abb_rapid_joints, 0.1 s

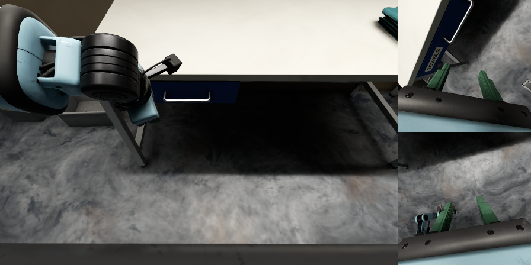R joints 153 91 -93 130 101 -104 40, 366 -414 971, 17 0 -99, 0 -100 0, 51. L joints 130 35 -99 121 63 -81 19, 526 118 857, 49 0 -87, -82 -34 -46, 61. Torso joints 312. Base. Head 0 56. Camera 214 0 1201, 56 0 -83, 0 -100 0
T_ROB_R: MoveAbsJ [153.4,90.5,-92.7,129.8,101.4,-103.7,40.4], vmax, fine, tool0;
T_ROB_R: g_MoveTo 51.0;
T_ROB_L: MoveAbsJ [129.7,35.2,-98.6,120.7,62.6,-81.4,18.8], vmax, fine, tool0;
T_ROB_L: g_MoveTo 60.9;
Set_torso [312.2];
Set_base [0.0,0.0,0.0];
Set_head [0.1,55.9];

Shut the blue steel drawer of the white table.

T_ROB_R: MoveAbsJ [153.4,90.5,-92.8,129.8,101.4,-103.7,40.5], vmax, fine, tool0;
T_ROB_L: MoveAbsJ [130.8,40.9,-95.0,124.1,69.0,-83.8,23.6], vmax, fine, tool0;
T_ROB_L: g_MoveTo 63.9;
Set_head [0.1,56.0];
